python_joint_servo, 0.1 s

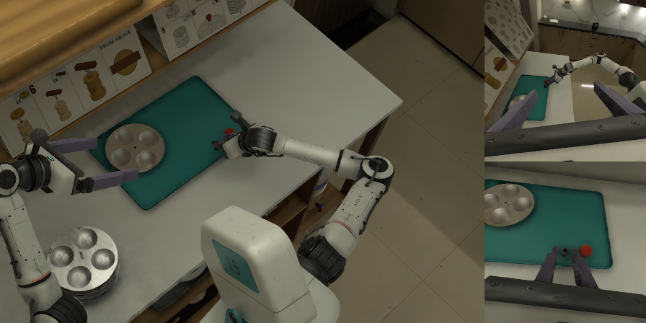R joints 19 81 -27 107 -125 54 42, 527 -485 823, 61 -12 -79, -20 -98 0, 32. L joints 105 3 -32 39 107 -104 153, 497 -48 1279, -20 -84 -50, -96 7 27, 128. Torso joints 282. Base. Camera -86 406 2466, 27 -45 -85, -77 -63 10
right.servo_j([0.328, 1.410, -0.477, 1.874, -2.185, 0.941, 0.736])
right.gripper.move(0.032)
left.servo_j([1.835, 0.053, -0.562, 0.676, 1.872, -1.820, 2.674])
left.gripper.move(0.128)
torso.move(0.282)
base.move(0.000, 0.000, 0.000)

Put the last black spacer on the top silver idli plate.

right.servo_j([0.355, 1.346, -0.489, 1.836, -2.228, 0.972, 0.718])
